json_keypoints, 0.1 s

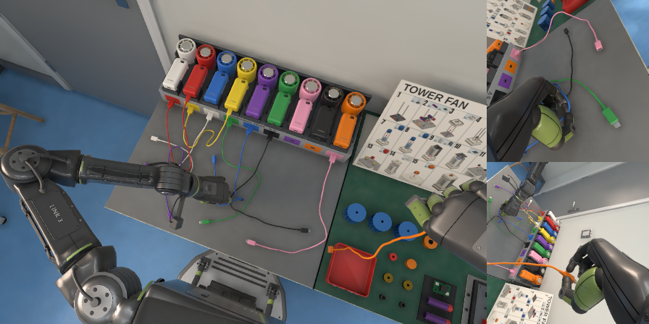R 328 -216 546, 52 -11 -85, 21 98 1, 1, tips 17 35 107, 18 58 108, 7 45 63, -10 43 56, -22 42 51. L 327 134 7, 1 0 -100, -34 94 0, 0, tips 18 -38 107, 19 -51 108, 7 -45 63, -10 -43 56, -22 -42 51. Base. Camera 176 1 951, 30 10 -95, 35 -94 1
{"right": {"points": [265.4, -203.2, 647.2, 325.9, -226.5, 545.6, 330.5, -205.7, 545.8], "thumb": [17.5, 35.1, 106.9], "index": [18.4, 57.8, 108.0], "middle": [6.5, 45.0, 62.6], "ring": [-10.0, 42.8, 56.0], "little": [-21.8, 41.6, 51.2]}, "left": {"points": [326.7, 133.5, 127.3, 323.8, 143.1, 7.3, 330.7, 124.3, 7.3], "thumb": [18.0, -37.9, 106.7], "index": [19.1, -51.4, 107.9], "middle": [6.6, -44.8, 62.7], "ring": [-9.6, -42.8, 55.9], "little": [-21.8, -41.6, 50.8]}, "base": [0.0, 0.0, 0.000]}

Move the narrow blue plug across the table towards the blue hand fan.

{"right": {"points": [265.6, -203.2, 647.2, 326.1, -226.0, 545.7, 330.5, -205.9, 545.8], "thumb": [17.1, 46.0, 101.8], "index": [21.4, 45.6, 99.0], "middle": [6.5, 44.3, 62.7], "ring": [-10.1, 43.0, 55.8], "little": [-21.1, 40.8, 51.8]}, "left": {"points": [326.9, 133.6, 124.9, 324.1, 143.3, 4.9, 331.0, 124.5, 4.9], "thumb": [18.0, -39.4, 104.2], "index": [19.6, -52.4, 105.4], "middle": [6.6, -44.3, 65.7], "ring": [-10.2, -41.8, 58.4], "little": [-21.3, -40.1, 54.3]}, "base": [0.0, 0.1, 0.000]}
